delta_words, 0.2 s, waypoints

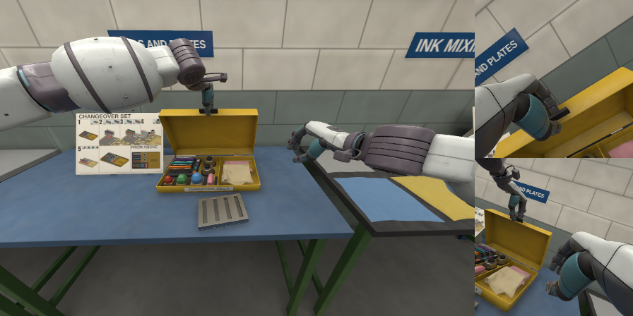R 192 237 473, -34 79 51, -12 -58 81, 25, tips 21 35 153, 30 81 154, 6 81 155. L -121 142 687, -1 92 39, 3 39 -92, 16, tips 21 -40 153, 30 -76 155, 6 -76 154. Base. Camera 1300, 0 48 88, 100 0 0

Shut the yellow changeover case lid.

R right 0 tipaway 0 open 1t500500500i500501501m500500500 L right 1 down 10 near 22 tipaway 4 open 1t500501500i500500500m500499500 B500500500
